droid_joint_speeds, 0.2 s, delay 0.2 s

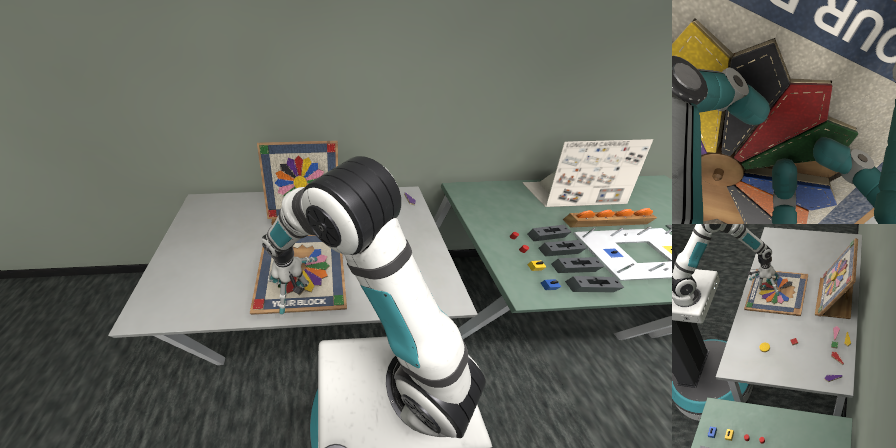R joints -43 32 114 -1 34 -17, 414 326 31, 1 -1 -100, 49 87 -1, 41, tips 0 -29 133, 109 -36 133, 17 23 133, -16 23 132, -113 -37 129. Torso joints 654. Base. Camera 20 185 797, 66 -4 -75, -5 -100 0

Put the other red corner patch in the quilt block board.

[0.02, -0.02, 0.01, 0.00, 0.02, -0.02, 0.74, 0.000, -0.005, -0.002, 0.000, 0.000, 0.000, 0.002, 0.007, 0.000, -0.007, 0.007, 0.000, 0.000, 0.000, 0.000, 0.000, 0.000, 0.000, 0.00]
